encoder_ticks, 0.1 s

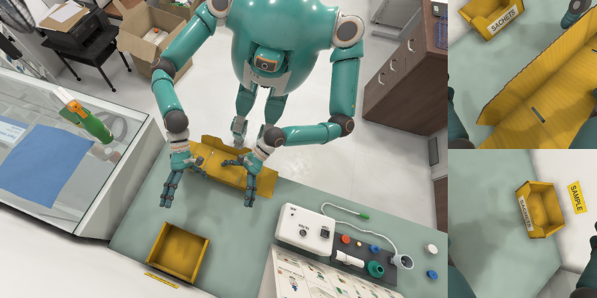R joints 70 42 -38 81 51 -56 52, 712 -124 964, 68 34 -64, 73 -28 63, 126, tips 0 -103 125, 12 100 130, -12 100 130. L joints 58 30 -42 96 -155 60 -82, 619 6 888, 69 -39 -61, -66 -67 -33, 126, tips 0 102 125, 12 -101 130, -12 -101 130. Torso joints 461. Base. Camera 847 41 1651, -42 -13 -90, -31 95 1
2840,2526,1613,2967,2626,1409,2643,126,0,-103,125,12,100,130,-12,100,130,2705,2384,1573,3145,287,2729,1120,126,0,102,125,12,-101,130,-12,-101,130,461,0,0,2048

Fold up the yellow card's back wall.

2804,2567,1618,2969,2607,1436,2688,126,0,-104,124,12,102,128,-12,102,128,2699,2375,1556,3140,232,2732,1126,126,0,102,125,12,-102,128,-12,-102,128,460,0,0,2048
